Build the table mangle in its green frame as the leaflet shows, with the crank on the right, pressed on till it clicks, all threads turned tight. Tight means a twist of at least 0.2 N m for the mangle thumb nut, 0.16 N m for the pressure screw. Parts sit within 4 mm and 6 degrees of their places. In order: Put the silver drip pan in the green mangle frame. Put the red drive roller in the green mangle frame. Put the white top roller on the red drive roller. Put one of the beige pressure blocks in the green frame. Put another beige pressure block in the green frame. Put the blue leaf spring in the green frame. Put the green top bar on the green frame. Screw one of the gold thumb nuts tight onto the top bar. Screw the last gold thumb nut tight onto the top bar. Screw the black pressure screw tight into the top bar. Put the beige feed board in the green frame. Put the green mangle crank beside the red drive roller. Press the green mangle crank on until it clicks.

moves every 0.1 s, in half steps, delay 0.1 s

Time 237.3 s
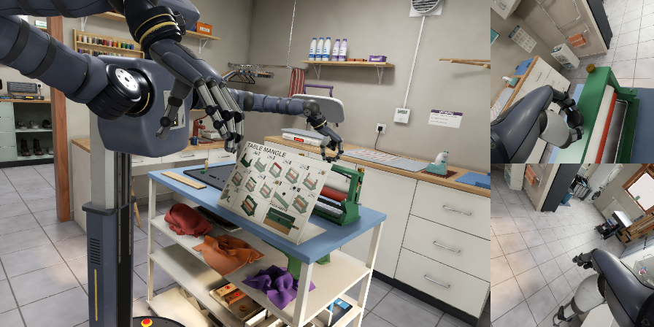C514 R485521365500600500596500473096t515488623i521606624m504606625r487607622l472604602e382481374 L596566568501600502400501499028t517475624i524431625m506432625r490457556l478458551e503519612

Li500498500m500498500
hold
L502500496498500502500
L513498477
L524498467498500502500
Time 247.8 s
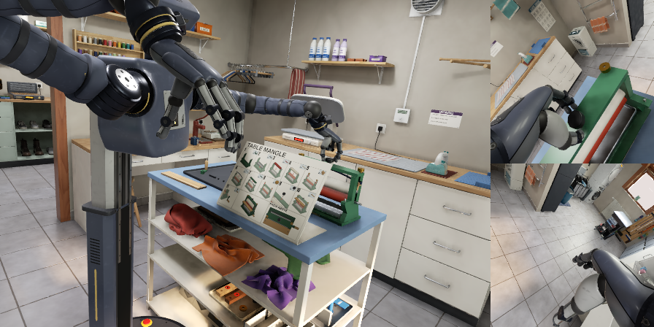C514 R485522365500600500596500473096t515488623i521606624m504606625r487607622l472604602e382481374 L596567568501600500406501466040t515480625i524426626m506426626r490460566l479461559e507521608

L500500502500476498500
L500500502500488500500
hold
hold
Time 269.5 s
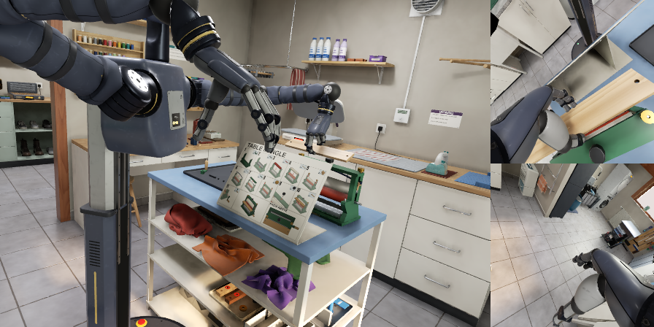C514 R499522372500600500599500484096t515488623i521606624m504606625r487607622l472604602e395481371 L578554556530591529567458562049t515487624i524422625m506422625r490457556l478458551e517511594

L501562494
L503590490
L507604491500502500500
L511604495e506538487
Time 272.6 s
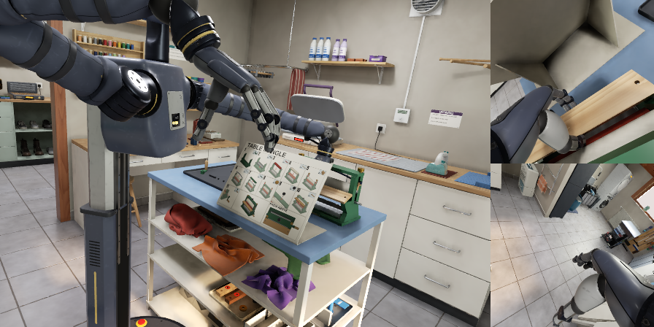C514 R498522372500600500599500484096t515488623i521606624m504606625r487607622l472604602e395481371 L583595556530591528568459561054t514490624i524421626m506420625r490457556l478458551e519528588

Lt500503500i500495500m500495500r500502503l501502502
Lt501500500i500498500m500497500r500501503l500502505
Lt501498500i500501500m500501500r500502507l500501504
Lr500500504l500501503
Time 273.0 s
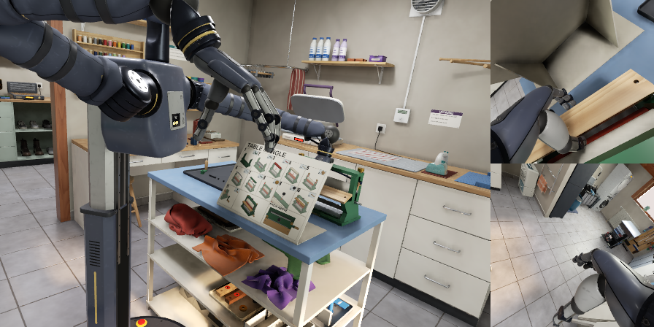C514 R499522372500600500599500484096t515488623i521606624m504606625r487607622l472604602e395481371 L583595557530591528568459561061t514491624i524416626m506415625r490458558l479460553e519528587

Lt500498500r500500504l500500502
Lt500496500i500504500m500504500r500501504l501501504
Lt500488500i500511500m500511500
Lt500489499i499505499m500505499r500501501l501500501
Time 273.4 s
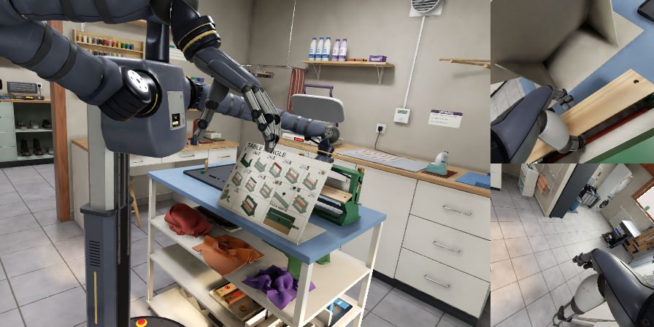C514 R499522372500600500599500484096t515488623i521606624m504606625r487607622l472604602e395481371 L583595557530591528568459561056t515489624i524418626m506418625r490459564l478461558e519528587

Lt502472494i499512498m500512496r500500497l500499498
Lt504455485i498520495m500519493
Lt504453484i498523495m500522493r500500497l501500497
Lt505452482i498526494m499525492r500500497l501499498
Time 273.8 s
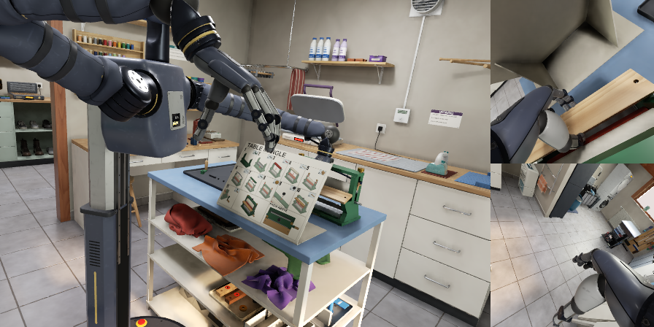C514 R499522372500600500599500484096t515488623i521606624m504606625r487607622l472604602e395481371 L584595557530591528568459561050t515486624i524421625m506421625r490460563l479460557e519528587

Ll501499498
L498500500r500500497l500500498
L500502500502498500500l500500498
Lr500500497l500500498
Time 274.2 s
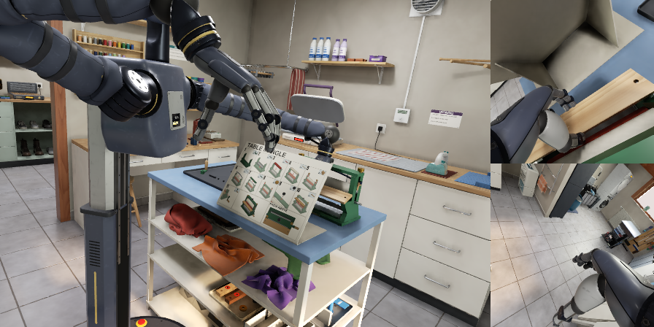C514 R499522372500600500599500484096t515488623i521606624m504606625r487607622l472604602e395481371 L584595557530591528568459561049t515485625i524421625m506421625r491460560l479460555e519528587

L500500500500498502500
L500500500500498502500t505453482i497525494m500524492r499499498l500499498
Lt505454483
L500502502
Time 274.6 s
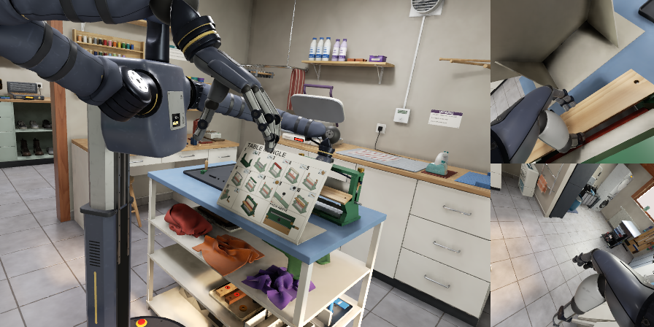C514 R499522372500600500599500484096t515488623i521606624m504606625r487607622l472604602e395481371 L584595557529591529567459562049t515485625i524421625m506421625r490460558l479459552e519528586

Li498524495m499523493r500498499l500499499
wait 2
L500502502502500500500
Lt503464490i498518497m499518495
L498502502502500500500t501487498i499506499m500506499
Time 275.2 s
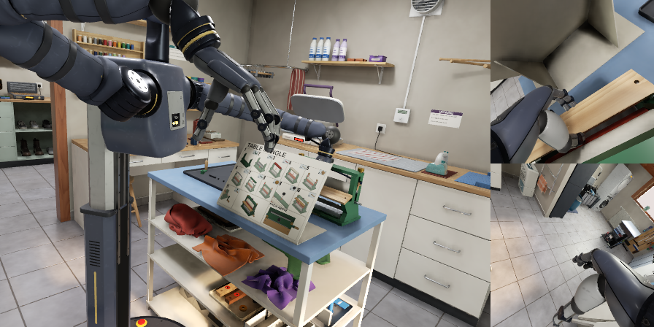C514 R498522372500600500599500484096t515488623i521606624m504606625r487607622l472604602e395481371 L584595557529591530567459561049t515485624i525421625m507421625r490458556l478458551e520528586

Lt500501500i500499500m500499500
L500502502t500502500i500498500m500498500
Lt500502500i500497500m500497500
Lt501503500i500496500m500496500
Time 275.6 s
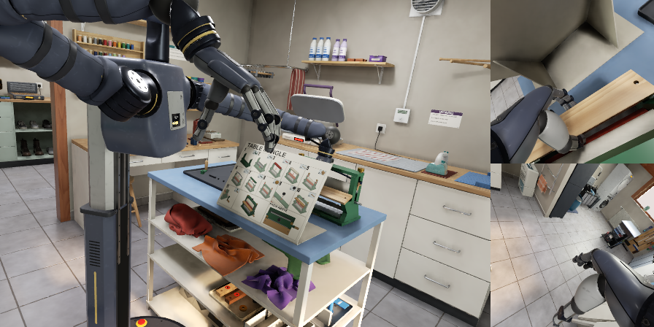C514 R499522372500600500599500484096t515488623i521606624m504606625r487607622l472604602e395481371 L584596557529591531567458561055t515489624i524419625m507419625r490458556l478458551e520528586

Lt501504500i500495500m500495500r500500503l500502504
Lt500502500i500499500m500498500r500501504l500501503
Lt500501500i499502500m500502500r500500505l501502505
Lt500499500r500501505l500500503
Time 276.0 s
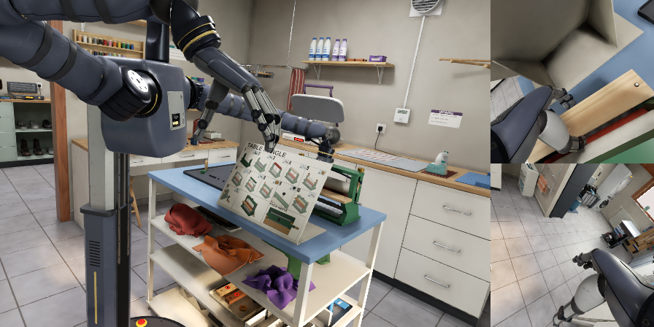C514 R499522372500600500599500484096t515488623i521606624m504606625r487607622l472604602e395481371 L584596557529591531567458561061t515491624i524415625m507415625r490458559l478459554e520528586

Lt500498500r500500503l500500503
L500498500r500500502l500500502
L496488496r500500502
L491478493l500500501
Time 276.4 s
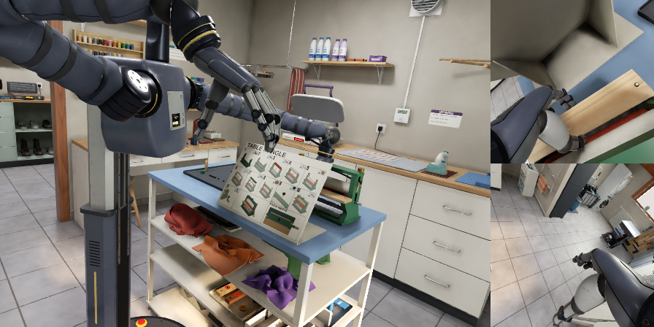C514 R499522372500600500599500484096t515488623i521606624m504606625r487607622l472604602e395481371 L583595557529591531567458561057t515489624i523417625m507417625r490458564l478460558e520528586

L487462490l500500501
L487448490r500501501e496470516
L487424488
L485400488r500501501l501501501
